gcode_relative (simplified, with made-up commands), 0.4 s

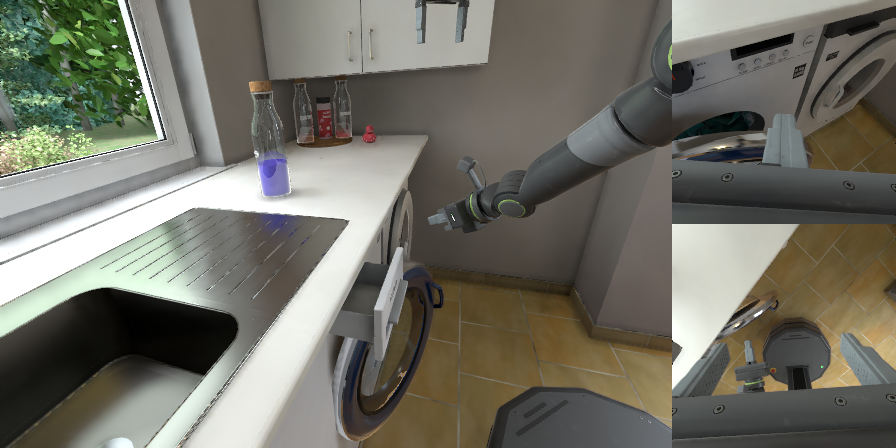R 598 46 1168, 0 0 -100, 0 -100 0, 110. L 418 189 777, 85 11 -52, 15 -99 5, 0. Camera -103 665 1089, 84 -36 -41, -42 -90 -7

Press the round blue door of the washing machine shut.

T1 G91 G1 X0.1 Y-0.3 Z-0.2
T2 G91 G1 X-4.7 Y-14.7 Z-8.7 A-0.5 B0.8 C-0.3 S0.1
